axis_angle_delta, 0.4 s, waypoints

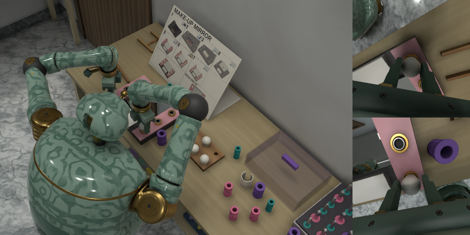R 429 75 67, 0 0 -100, -30 -95 1, 41. L 481 290 68, -1 -1 -100, 82 57 -1, 35. Base. Camera -292 -646 1438, 48 37 -79, 61 -79 0

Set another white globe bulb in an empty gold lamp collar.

right position: 0.1 -0.1 0.8; rotation: -0.15 0.46 0.87 0.1; gripper: 4.6
left position: 0.1 0.0 0.7; rotation: 0.06 0.10 -0.99 0.3; gripper: 4.6
base: 0.0 0.0 0.0
